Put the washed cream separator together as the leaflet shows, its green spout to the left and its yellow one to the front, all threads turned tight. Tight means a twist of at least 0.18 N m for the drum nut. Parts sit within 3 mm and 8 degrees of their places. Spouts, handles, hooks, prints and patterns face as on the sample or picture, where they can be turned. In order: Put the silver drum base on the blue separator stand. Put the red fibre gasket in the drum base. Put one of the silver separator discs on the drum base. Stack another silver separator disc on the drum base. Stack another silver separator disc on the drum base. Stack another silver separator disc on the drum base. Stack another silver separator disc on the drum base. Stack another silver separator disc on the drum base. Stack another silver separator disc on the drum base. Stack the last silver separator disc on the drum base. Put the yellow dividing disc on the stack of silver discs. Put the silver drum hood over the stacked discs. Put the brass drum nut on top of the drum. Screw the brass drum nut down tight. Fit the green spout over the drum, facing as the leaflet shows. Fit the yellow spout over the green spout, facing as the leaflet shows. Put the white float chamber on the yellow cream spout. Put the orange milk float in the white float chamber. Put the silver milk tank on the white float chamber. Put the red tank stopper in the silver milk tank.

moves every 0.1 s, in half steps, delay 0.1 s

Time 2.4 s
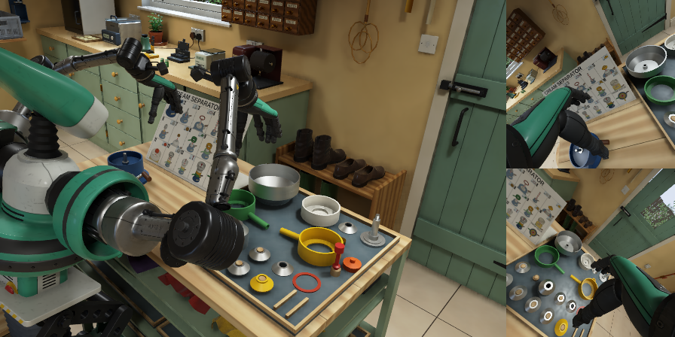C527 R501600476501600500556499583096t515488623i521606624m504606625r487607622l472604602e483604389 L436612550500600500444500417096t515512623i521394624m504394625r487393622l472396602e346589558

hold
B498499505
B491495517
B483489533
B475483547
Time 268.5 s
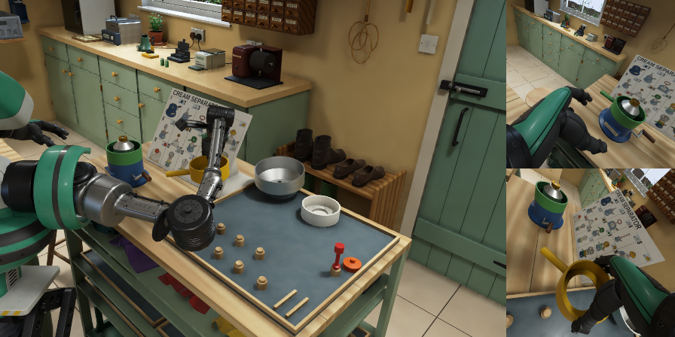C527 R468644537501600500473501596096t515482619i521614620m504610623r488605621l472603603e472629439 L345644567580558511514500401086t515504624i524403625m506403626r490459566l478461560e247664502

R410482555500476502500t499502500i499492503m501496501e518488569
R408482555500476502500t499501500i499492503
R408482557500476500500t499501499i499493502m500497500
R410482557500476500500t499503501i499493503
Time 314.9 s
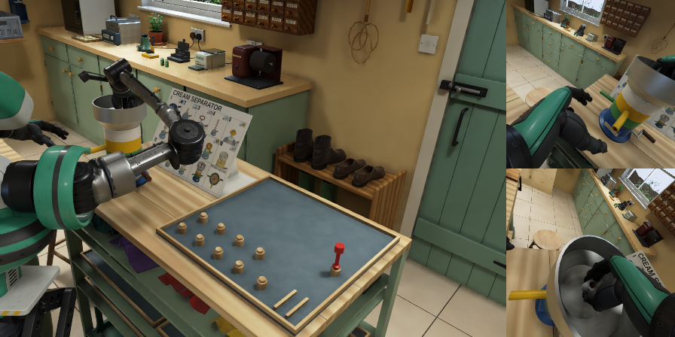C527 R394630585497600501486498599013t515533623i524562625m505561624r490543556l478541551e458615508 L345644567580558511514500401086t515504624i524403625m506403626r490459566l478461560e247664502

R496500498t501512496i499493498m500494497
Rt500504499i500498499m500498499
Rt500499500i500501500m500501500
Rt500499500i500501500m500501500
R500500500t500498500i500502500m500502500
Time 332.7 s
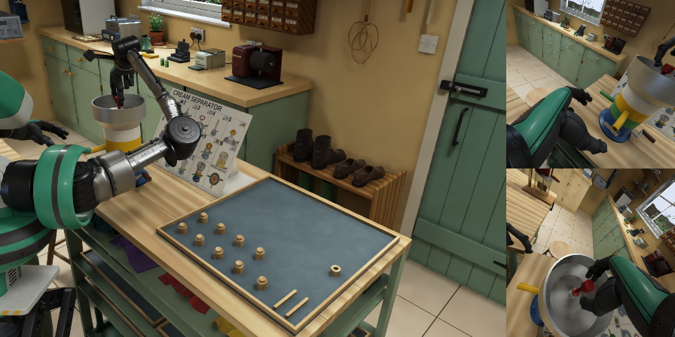C527 R394612585497600505457494590038t515520624i524573625m506574625r490540562l478540556e454614512 L345644567580558511514500401086t515504624i524403625m506403626r490459566l478461560e247663501

Rr500500502l500500502
Rr500500502
R500496500l500500502
R500478500
R502460496
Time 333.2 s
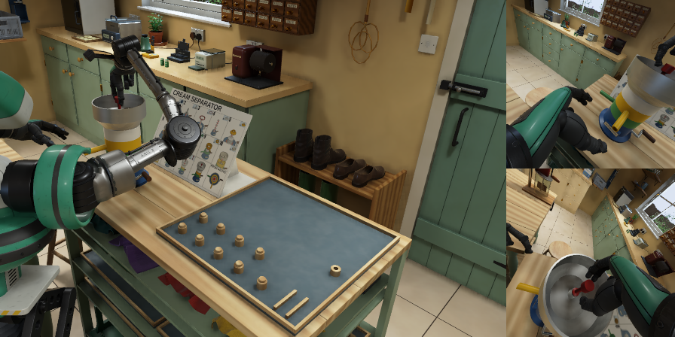C527 R394610585497600505457494590038t515520624i524573625m506574625r490540565l478539559e453613512 L345644567580558511514500401086t515504624i524403625m506403626r490459566l478461560e247663501

R519450479r500500501l501500501
R539454461498500498500
R558472446496500498500
R568492438496500498500
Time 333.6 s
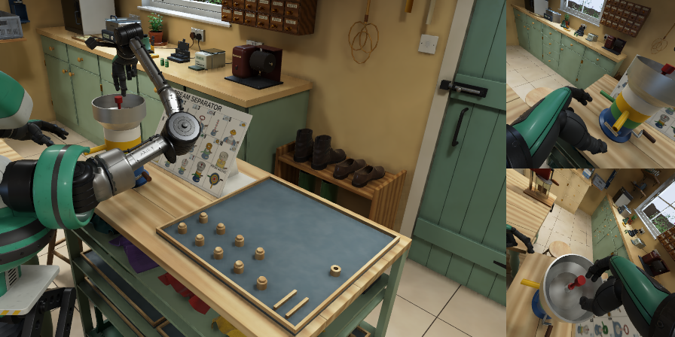C527 R401602577498600503457496590038t515520624i524573625m506574625r490540566l479539560e456611509 L345644567581558511514500401086t515504624i524403625m506403626r490459566l478461560e247663501

R570506436496500498500
R566510438496500496500
R558510444496500498500e538512445
R550510452496500498500e530510449
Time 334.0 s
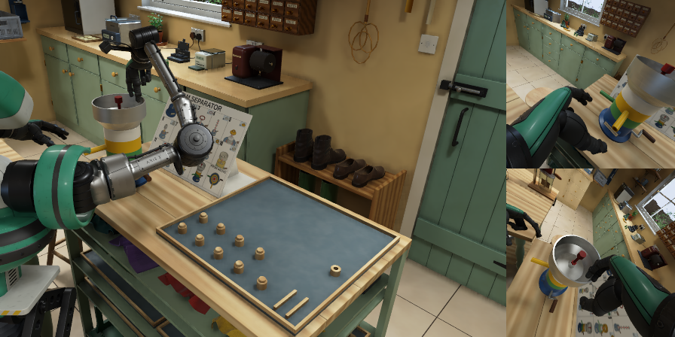C527 R414603565499600502457498590038t515520624i524573625m506574625r490540566l479539560e463614500 L345644567581558511514500401086t515504624i524403625m506403626r490459566l478461560e247663501

R537508465e519506465
R523504479e511504478
R510500490498500500500e504498488
Re502498496
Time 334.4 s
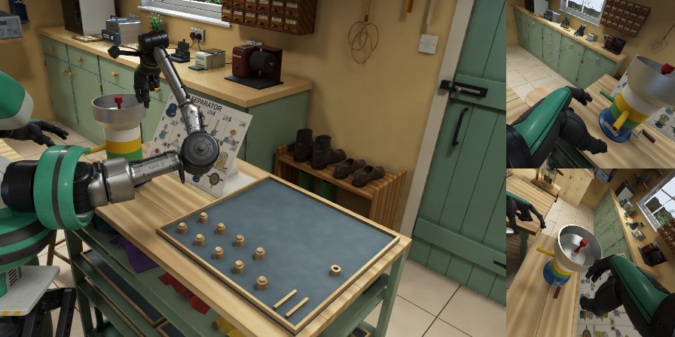C527 R421604559500600501457499590038t515520624i524573625m506574625r490540566l479539560e468616491 L345644567580558511514500401086t515504624i524403625m506403626r490459566l478461560e247664501

hold
hold
hold
hold
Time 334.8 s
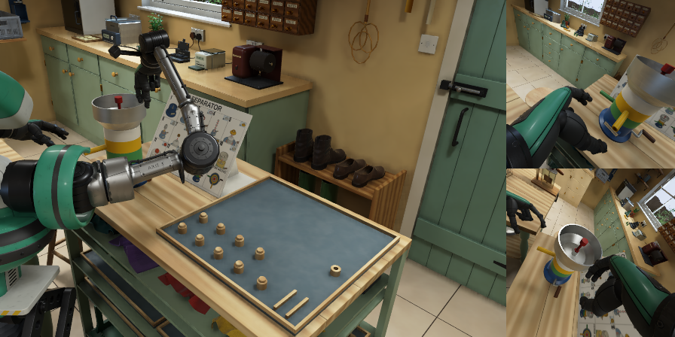C527 R421604558500600500457500591038t515520624i524573625m506574625r490540566l479539560e468615491 L345644567580558511514500401086t515504624i524403625m506403626r490459566l478461560e247663501

hold
hold
hold
hold
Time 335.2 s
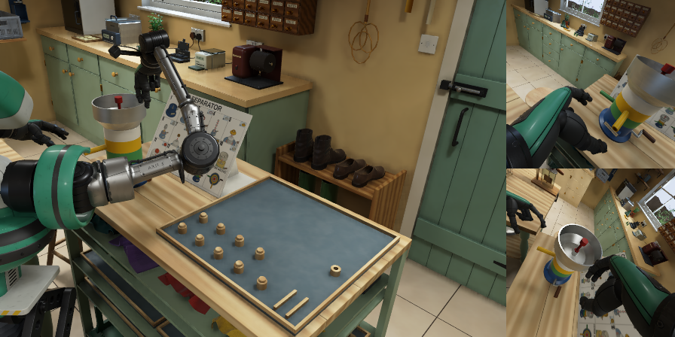C527 R421604559500600500457500591038t515520624i524573625m506574625r490540566l479539560e468615491 L345644567580558511514500401086t515504624i524403625m506403626r490459566l478461560e247663501

R500500500
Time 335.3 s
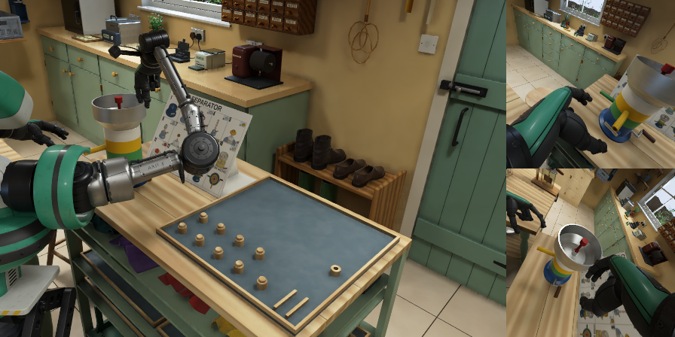C527 R421604559500600500457500591038t515520624i524573625m506574625r490540566l479539560e468615491 L345644567580558511514500401086t515504624i524403625m506403626r490459566l478461560e247663501

done
